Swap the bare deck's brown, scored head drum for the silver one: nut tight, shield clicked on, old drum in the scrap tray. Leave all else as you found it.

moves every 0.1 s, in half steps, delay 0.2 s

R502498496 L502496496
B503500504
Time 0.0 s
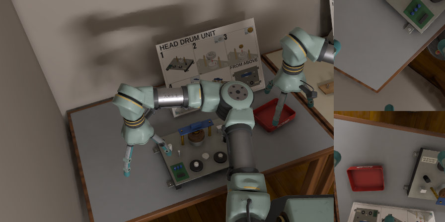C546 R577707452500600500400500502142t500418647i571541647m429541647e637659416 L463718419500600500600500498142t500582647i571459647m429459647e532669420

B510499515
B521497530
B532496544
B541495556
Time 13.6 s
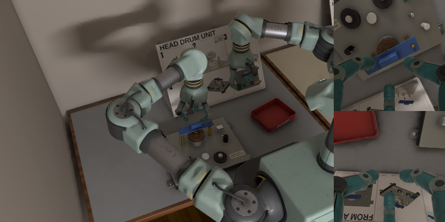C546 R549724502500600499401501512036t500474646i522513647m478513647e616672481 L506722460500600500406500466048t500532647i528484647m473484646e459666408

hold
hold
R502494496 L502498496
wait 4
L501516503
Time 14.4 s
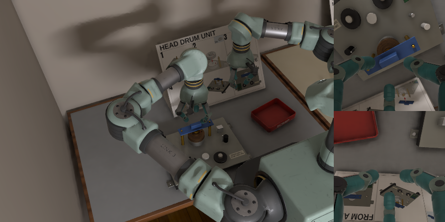C546 R549723502500600499401501512036t500474646i522513647m478513647e616672481 L506722460500600500406500466048t500532647i528484647m473484646e459666408

L501534507
L501550507
L500554504
L502548501
L502538496
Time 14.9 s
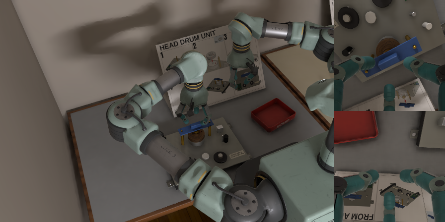C546 R549723502500600499401500512036t500474646i522513647m478513647e616672481 L506726461500600500406500466048t500532647i528484647m473484646e459669408

L502522496
R504498497 L502512496
hold
hold
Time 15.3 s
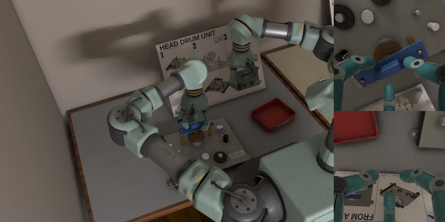C546 R549723502500600499401501512036t500474646i522513647m478513647e616672481 L506733461500600500406500466048t500532647i528484647m473484646e459674409

hold
hold
Lt500495500i495503500m504502500
L501496498
Lt500495500i495503500m504502500
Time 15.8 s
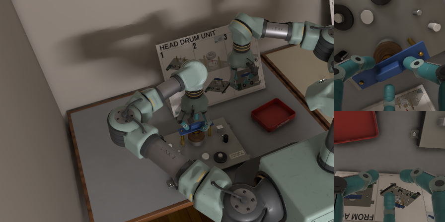C546 R549724502500600499401501512036t500474646i522513647m478513647e616672481 L506734461500600500406500466047t500532647i528484647m473484646e459675409

Lt500495500i495503500m504502500
Lt500495500i495503500m504502500
Lt500500499i495503500m504502500
Lt500501499i495503499m504502500
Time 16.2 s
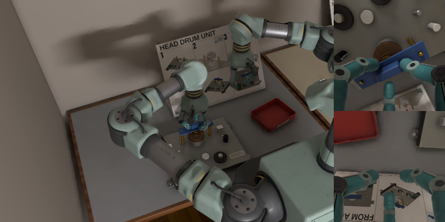C546 R549724502500600499401501512036t500474646i522513647m478513647e616672481 L506734461500600500406500466035t500526647i521488647m478487646e459674409

Lt500501500i495503500m504503501
Li495503500m504503500
Li496502500m504503500
Li495503500m505503500
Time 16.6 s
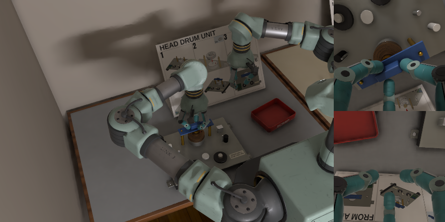C546 R549724502500600499401501512036t500474646i522513647m478513647e616672481 L506734461500600500406500466027t500526647i515491647m482489647e459674409

Li499500500m505503500
Lm505503500
Lt500493498i491505496m507504496
Lt500484494i480512488m518510488
R498498495 L501496498t500478489i472516479m526515480
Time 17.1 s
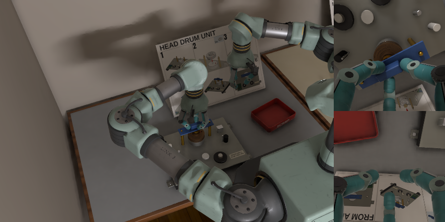C546 R549724502500600499401501512036t500474646i522513647m478513647e616672481 L506734461500600500406500466023t500526647i514492648m487493648e459674409

R486500483 L501486498t500479490i473515481m525514482
R470502468 L501472498
R445504446 L493454496t500477489i471516478m527515479
R426506426 L477444492t500479489i472515479m526514480
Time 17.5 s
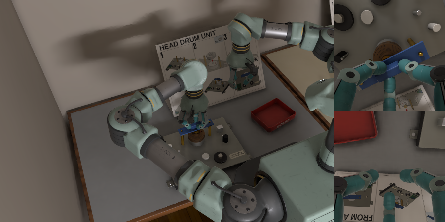C546 R548724501500600499401501512036t500474646i522513647m478513647e616672481 L506734461500600500406500466017t500523646i512494646m488494646e459674409

R410510410 L440454486t500481491i474514482m525513483e473490465
R402510404 L400468478i474514481
R397512401502498501500 L370486471
R395512400 L354498467
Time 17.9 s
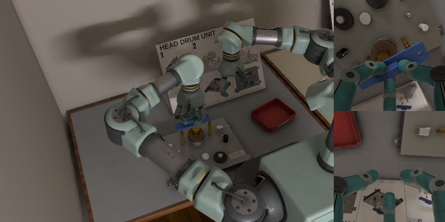C546 R538725491501600499401501512036t500474646i522513647m478513647e608673479 L501726460500600500406500466017t500523646i512493646m488494646e458670407

R396512398 L351508465
R399512400 L351516465
R405510406 L352530466
R414510415 L357542466
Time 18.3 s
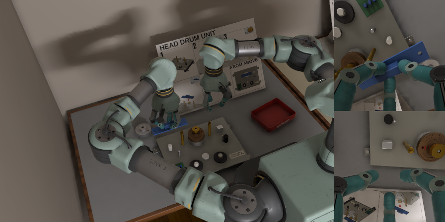C546 R522727476501600500401501511036t500474646i522513647m478513647e594675475 L480726456500600500406500466017t500523646i512493646m488494646e449673395

R432506432499500502500 L360554468
R451504448 L363562467
R473500470 L365568468
L368570470
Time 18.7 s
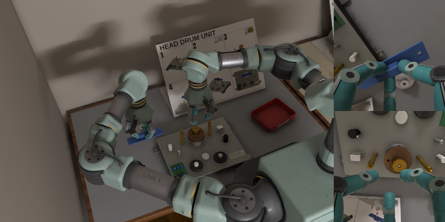C546 R509729464501600500401501511036t500474646i522513647m478513647e580676468 L458733451500600500406501466017t500523646i512493646m488494646e443679384

L383576473i473513481m525512483
R502498496 L403582477t500478489i470515477m528514479
L434584483t500476487i467517474m531515476
L465580488t500473485i465519470m533517472
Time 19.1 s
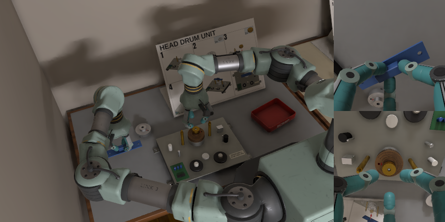C546 R506729461500600500401500511036t500474646i522513647m478513647e576676466 L438744447500600500406500466017t500523646i512493646m488494646e440687377

L488564493
L499548497t500476488i467517473m531516476
Lt500482492i473514481m525512483
L503512499
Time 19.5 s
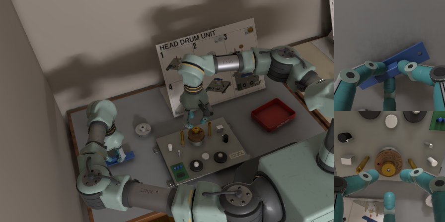C546 R506729461500600499401500511036t500474646i522513647m478513647e576676466 L432756445500600500406500466017t500522645i511493646m488494646e440694375

hold
Lm525511483
hold
hold
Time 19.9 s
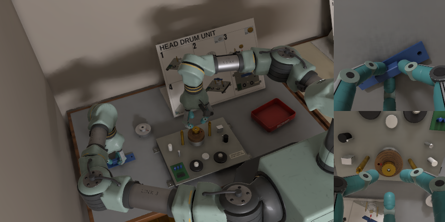C546 R506729461500600499401500511036t500474646i522513647m478513647e576676466 L432759445500600500406500466017t500523646i512493646m488493646e440696375

hold
hold
L504496500
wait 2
R505516498500502500500 Li472513480
R506536497500504500500
R506552497500506500500
R505556498
R503548499
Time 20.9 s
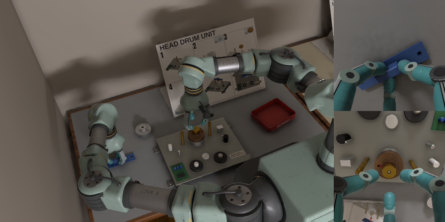C546 R506732461500600499401500512036t500474646i522513647m478513647e577678466 L432759445500600500406500466017t500522646i511493646m488493646e440696375

R503538499
R504524497
R504512497
hold
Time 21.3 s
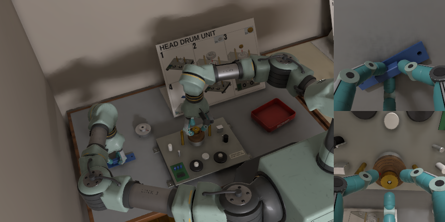C546 R506740461500600499401500514036t500474646i522513647m478513647e577683467 L432759445500600500406500466017t500522646i511493646m488493646e440696375

Lm526510483
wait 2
Rt500504500i496498500m504498500 Lt500491496i485507491m514505493
R503498499500498500500 Lt500501500i499500500m500501500
Rt500504500i496497500m504497500 Lt500502500i501499500m499500500
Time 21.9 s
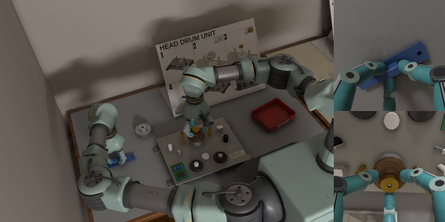C546 R506741461500600499401500514036t500474646i522513647m478513647e577685467 L432759445500600500406500466017t500522646i511493646m488493646e440696375

Rt500504500i496497500m504497500 L503492499t500502500i502499500m498499500
R503496499500498500500t500504500i496497500m504497500 L503474499t500503500i503498500m498498500
Rt500504500i495498500m505498500 L505452503500498500500t500508500i510494499m490494499
R504496497500498500500t500504501i499500500m501500500 L516434520500488500500t500516500i519490499m482489499
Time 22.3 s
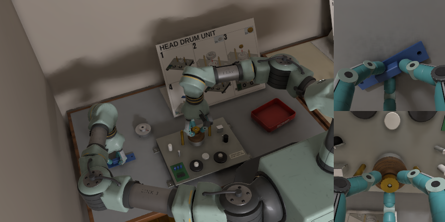C546 R506741461500600499401500513026t500479646i518510647m482510647e577685467 L432759445500600500406500466022t500525646i514492647m485492647e440696375

R504496497500490500500t500504499i493497497m506497497 L530430541500474500500t500522501i523487500m477487500
R504498497500450500500t500511494i483490490m517491490e497502496 L550442572500454500500t500516500
R503498499500402500500t500518489i475485483m526485483 L563460598500438500500t500506500m490494500
R503496499500362500500t500516491i478485485m524487485 L575476613498428499500t500499500
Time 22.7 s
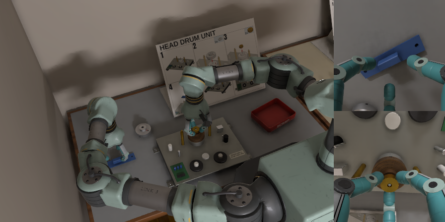C546 R506741461500600499401501512022t500482647i517510647m483510647e577684467 L433752448500600500407500462057t500541646i530483647m470483646e441692377

R503494499500342500500 L580484621500424500500
R503494499500336500500t500516491m524487485 L580486618500424500500
R503494499500334500500t500518490i476484483m526485483 L574486611499428502500
R504494497500332500500 L563488591500440500500
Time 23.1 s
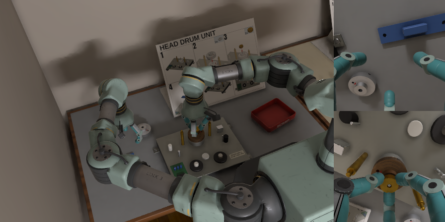C546 R506741461501600500410501457019t500483646i514510646m485509646e577682467 L443747463501600500425500434076t500546647i539477647m460477646e447688393

R504494497500332500500t500519490i476483483 L549490570502454501500
R503494499500330500500 L532492542502472501500
R503492499500332500500
R503492499500330500500
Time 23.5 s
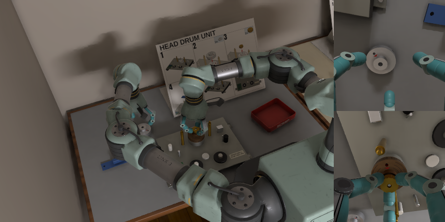C546 R506741461501600500474500403019t500483646i514510646m485509646e576678466 L452746479501600499452500412076t500546647i539477647m460477646e457686408

R503492499500332500500
R503492499500332500500
R503492499500332500500e496490495
R503492499500330500500
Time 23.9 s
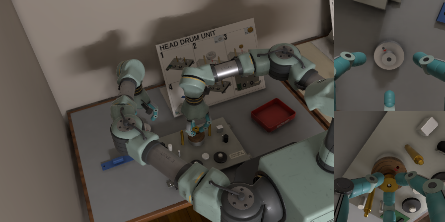C546 R506741461501600500558500418019t500483646i514509646m485508646e576674466 L454746481500600500457500410076t500546647i539477647m460477646e459685411

R503492499500330500500
R503492499500330500500i477482483
R504492497500332500500
R503492499500332500500
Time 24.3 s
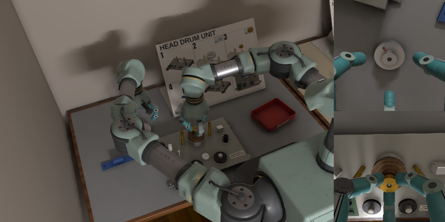C546 R506741461501600500600500491019t500483646i514509646m485508646e576672465 L454746482500600500457500410076t500546647i539477647m460477646e459686411

R504492497500332500500
R503492499500332500500
R504490497500330500500
R504490497500330500500
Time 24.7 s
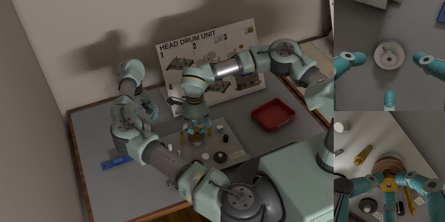C546 R506741461500600500571500571019t500483646i515509646m485508646e576669465 L454746482500600500457500410076t500546647i539477647m460477646e459686411

R504490497500338500500
R504492497500380500500
R504492497500428500500
hold
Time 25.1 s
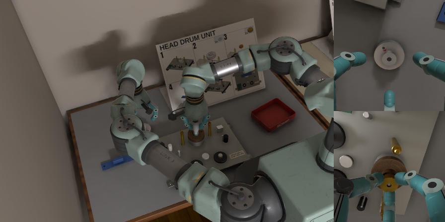C546 R506741461500600500492500600019t500483646i515509646m485508646e576667464 L454746482500600500457500410076t500546647i539477647m460477646e459686411

hold
hold
hold
hold
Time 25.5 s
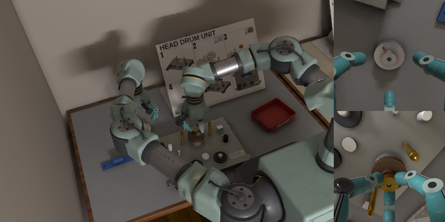C546 R506741461500600500461500592019t500483646i515509646m485509646e576667464 L454746482500600500457500410076t500546647i539477647m460477646e459686411

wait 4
R504490497t500510495i488490493m513492493 L505518496
R504488497500508500500t500499500i499500500m501500500 L503542495500498500500
R504484497500548500500t500498500i501501500m499501500 L503564495
R502482496500596500500t500498500i502501499m498501499 L502568496
R504486497499636502500t500497500i503501499m497501499e498512504 L504562497
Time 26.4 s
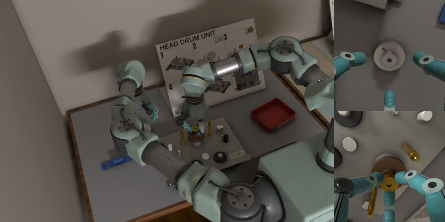C546 R506741461500600500462500592021t500482646i516509647m484509647e576667464 L454748481500600500457500410076t500546647i539477647m460477646e459687410

R503492499499656502500t500497500e498516504 L504548497
R504496500499664502500i503502500m497502500e499522506 L504530497
R503498499500668500500
R503498499500668500500t500499500
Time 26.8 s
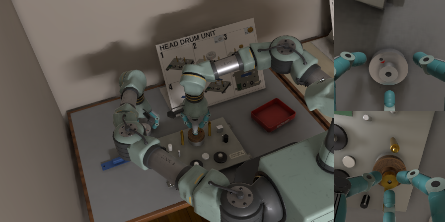C546 R506739461500600500516500599027t500478646i519510646m482511646e576667464 L454758481500600500458500409076t500546647i539477647m460477646e460693411

R504498497500668500500
R504498497500668500500
R504498497500670500500t500499500
R503498499500670500500
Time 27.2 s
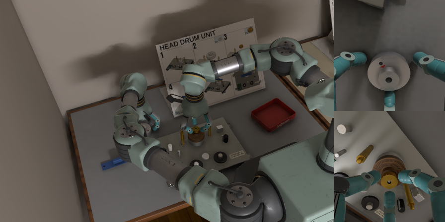C546 R506739461500600500586500552031t500477646i520512646m480512646e576669465 L454760481500600500458500409076t500546647i539477647m460477646e460694411

R503498499500670500500
R503498499500668500500
R503498499502668501500
R501498498502668501500e495528502
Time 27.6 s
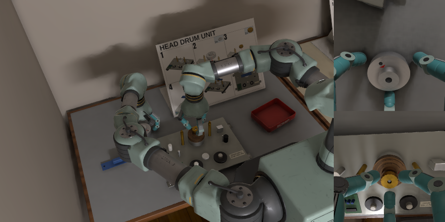C546 R506739461500600500594500467032t500476646i520512646m480512646e576670465 L454760481500600500458500409076t500546647i539477647m460477646e460694411

R501498498502670501500
R504498497500670500500
R503498499499670502500
R503498499500668500500
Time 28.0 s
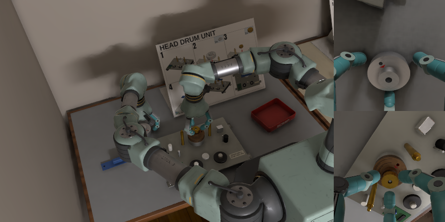C546 R506739461500600500536500407032t500476646i520512646m480512646e576673466 L454760481500600500458500409076t500546647i539477647m460477646e460694411

R504500497500668500500
R504502497500668500500
R504504497500668500500
R503508499499670502500
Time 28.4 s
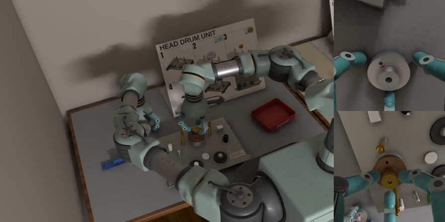C546 R506739461501600500452500413032t500476646i520512646m480512646e576677466 L454760481500600500458500409076t500546647i539477647m460477646e460694411

R503508499500662500500
R503506499500622500500
hold
hold
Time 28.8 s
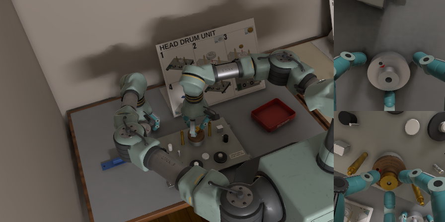C546 R506740461500600499402500481032t500476646i520512646m480512646e577681467 L454760481500600500458500409076t500546647i539477647m460477646e460694411

hold
hold
hold
Rt500504500i497498500m503498500 Lt500496500i496502500m504502500
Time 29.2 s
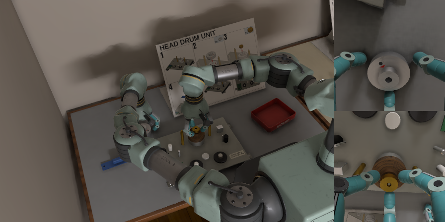C546 R506741461501600499401501512032t500476646i520512646m480512646e576683467 L454760481500600500458500409076t500546647i539477647m460477646e460694411

Rm504497500 Lt500495500i496503500
Rt500504500i496498500 Lt500495500i496503500m504502500
R503498499502498501500t500504500i496498500m504498500 Lt500495500i496503500m504502500
Rt500499500i496498500m504498500 L503496499t500495500i495503500m504502500
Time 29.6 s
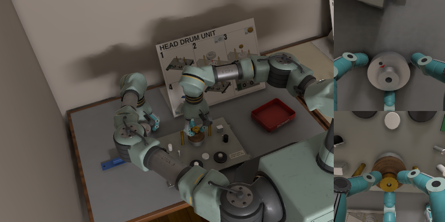C546 R506741461501600499401501512026t500479646i518511646m482510646e576683467 L454760481500600500458500409069t500542647i536479647m463479646e460694411

R503498499502490501500t500499500i501500500m504498500 Lt500495500i495503500m504502500
R503498499500450500500t500505498i495497497m505497497 Lt500495500i495503500m504502500
R504498497500404500500t500511496i488493494m511494494e495490497 Lt500498500i499500500m499500500
R504496497500364500500i488493494m511494494 Lt500495499i493504498m506504499
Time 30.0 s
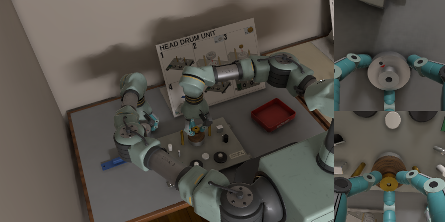C546 R506741461500600500400500510023t500479647i517510647m485509647e576683467 L454760481500600500458500409060t500537647i533482647m466480646e460694411

R502496496500342500500 L504492497t500490497i486507495m513507496
R501496498500334500500m512494493 L502472496t500486495i481510493m518510494
R501496498500332500500t500511495i488492493m514494492 L502444496502496501500i482510494
R503494499500332500500t500512495i486491493m515493492 L495414493502478501500
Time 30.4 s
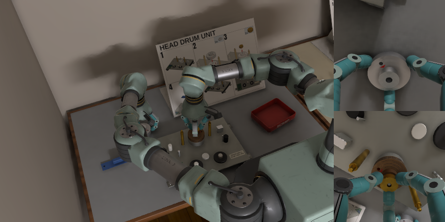C546 R506741461500600500415500447020t500481646i515510646m485508646e577681467 L454760481500600500458500409057t500535647i531482646m467481646e460694411

R503494499500332500500t500513494i485490492m515493492 L488394489500454500500t500488497
R503494499500332500500 L477388483500418500500
R503494499500332500500i485490491 L468392478498390499500
R503494499500332500500 L467410478500386500500e496432491
